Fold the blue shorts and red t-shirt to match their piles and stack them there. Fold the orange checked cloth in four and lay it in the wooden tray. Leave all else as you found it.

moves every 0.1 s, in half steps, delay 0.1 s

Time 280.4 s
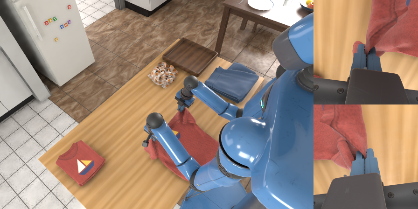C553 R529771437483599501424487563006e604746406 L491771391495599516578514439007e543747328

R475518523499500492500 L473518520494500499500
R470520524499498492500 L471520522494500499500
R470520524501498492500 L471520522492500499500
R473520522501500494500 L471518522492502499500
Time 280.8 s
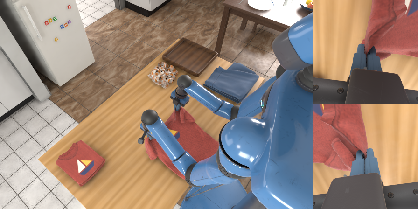C553 R523775442488599500423491563006e598744409 L486775396497599512578510438007e538745333

R473518522501500494500 L473518522494502497500
R472518524499500494500 L473518522494500497500
R472518524499500494500 L471520522492500499500
R472520524501500492500 L471520522492500499500
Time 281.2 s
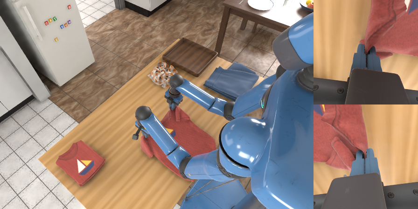C553 R517780447494600500422495563006e590740413 L479780401499600506578505437007e532742340

R473520522501500492500 L473518522494500499500
R479514517 L477514517496500499500
R486508512500500498500 L484508512496500499500
R493504505500500498500 L493502505
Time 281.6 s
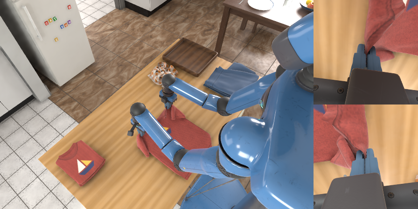C553 R511784452499600500422499563006e583736417 L473784405500600501578500437007e526738346

hold
hold
hold
L500500500
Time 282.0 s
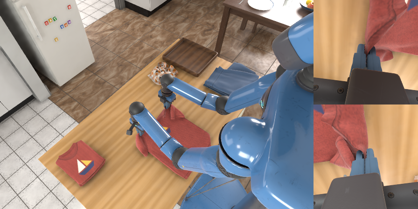C553 R510785453500600500422500563006e581735418 L472784406500600500578500437007e525737348

R500508500e500508500 L500508500e500508500
R500522500e500522500 L500522500e500524500
R500536500e500536500 L500536500e500536500
R500542500e500540500 L500542500e500542500
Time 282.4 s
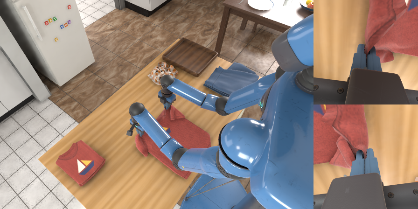C553 R510787453500600500422500563006e581737418 L472787406500600500578500437007e525739348

R500540500e500540500 L500540500e500540500
R500528500e500534502 L500528500e500534500
L500510500
R502500500 L500500500
